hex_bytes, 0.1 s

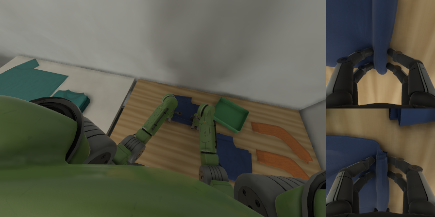R 237 772 294, 2 99 10, -30 11 -95, 24, tips 18 -20 147, 18 20 147, -18 22 147, -18 -22 146. L 43 772 355, 2 99 10, -30 11 -95, 27, tips 19 20 147, 18 -23 147, -18 -23 146, -18 21 147. Base. Camera 792, 0 88 48, 100 0 0

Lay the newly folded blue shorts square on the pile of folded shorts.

8017F47FF800800800F6A8008117FB8007ED7FB8007F08018008108007FC7F17FF800800800EBF8008008008008008008008008008007F4805800800800
